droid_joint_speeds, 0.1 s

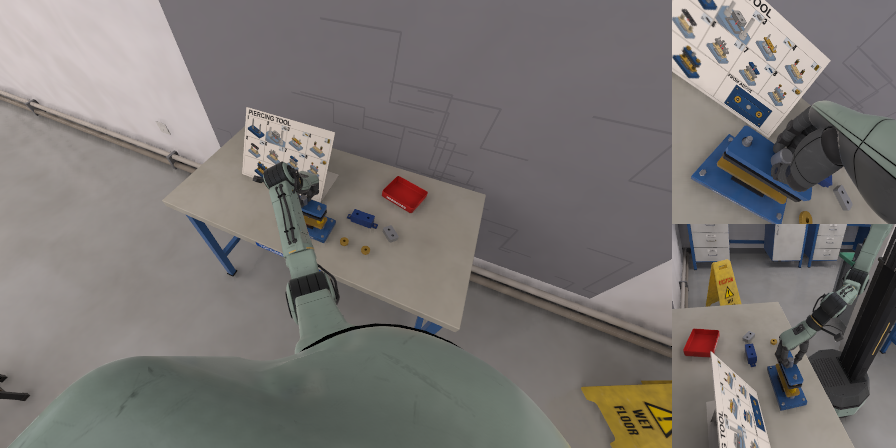R joints -47 34 70 -25 -76 43, 612 462 956, 0 0 -100, 100 7 0, 15, tips 20 38 148, 32 72 150, 9 72 149, -13 49 74. Torso joints 742. Base. Camera 94 36 1713, 51 29 -81, 49 -87 0

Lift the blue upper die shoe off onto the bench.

[0.01, 0.00, 0.18, 0.02, -0.16, -0.08, 1.00, 0.002, 0.020, -0.010, 0.000, 0.000, 0.000, 0.000, 0.000, 0.000, 0.000, 0.011, -0.015, 0.001, 0.000, 0.000, 0.00]
